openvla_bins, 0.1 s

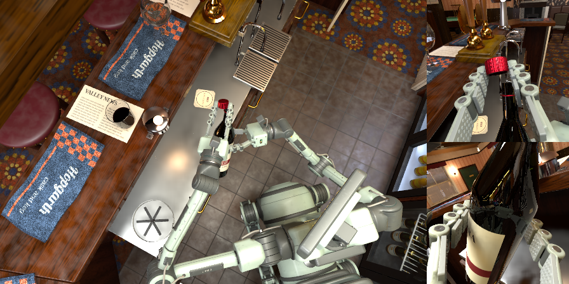R 26 2 1061, -96 22 -15, -26 -61 75, 71. L 29 -104 929, 21 -91 35, 97 14 -21, 31. Camera 1273, -1 -24 -97

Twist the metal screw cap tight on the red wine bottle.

128 128 128 128 128 128 136 133 121 132 131 122 131 56
